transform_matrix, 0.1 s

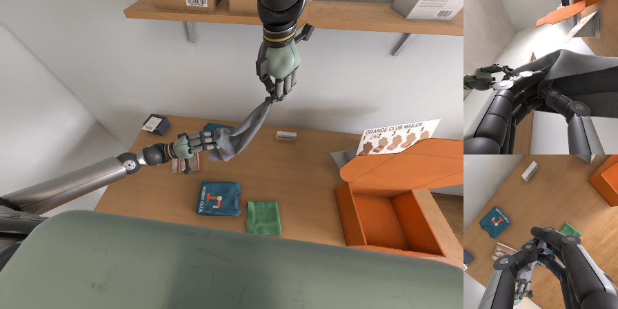R 512 -61 1361, 19 -18 -96, -68 -74 0, 0, tips 0 -3 143, 23 -5 144, 0 10 150, -23 -5 144. L 449 109 1197, 29 -95 14, 41 -2 -91, 0, tips 0 6 143, 23 -3 145, 0 -11 147, -23 -2 144. Base. Head 7 57. Camera 124 11 1634, 53 7 -84, 13 -99 0
right matrix: 0.711 -0.677 0.191 0.512 -0.652 -0.736 -0.181 -0.061 0.263 0.004 -0.965 1.361; gripper: 0.000; thumb: 0.000 -0.003 0.143; index: 0.023 -0.005 0.144; middle: 0.000 0.010 0.150; ring: -0.023 -0.005 0.144
left matrix: -0.866 0.410 0.286 0.449 -0.320 -0.015 -0.947 0.109 -0.384 -0.912 0.144 1.197; gripper: 0.000; thumb: 0.000 0.006 0.143; index: 0.023 -0.003 0.145; middle: 0.000 -0.011 0.147; ring: -0.023 -0.002 0.144
base: 0.000 0.000 0.000
head: 0.129 0.999

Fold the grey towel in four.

right matrix: 0.668 -0.726 0.164 0.511 -0.704 -0.688 -0.175 -0.060 0.240 0.002 -0.971 1.357; thumb: 0.000 0.003 0.140; middle: 0.000 -0.005 0.144; ring: -0.023 -0.004 0.144
left matrix: -0.918 0.284 0.278 0.447 -0.294 -0.017 -0.956 0.114 -0.267 -0.959 0.100 1.197; thumb: 0.000 0.001 0.141; middle: 0.000 -0.004 0.145
head: 0.130 0.998
